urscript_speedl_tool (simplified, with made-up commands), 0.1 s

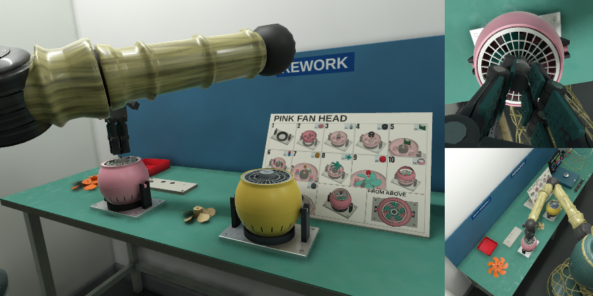R -332 168 878, 0 100 0, 54 0 -84, 18. Base. Camera 366, -1 21 98, 100 7 0

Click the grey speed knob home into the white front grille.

speedl(in_tool([-0.003, 0.000, 0.040, 0.00, 0.00, 0.00]), a=5)
rq_move(254)
set_base([0.000, 0.000, 0.00])
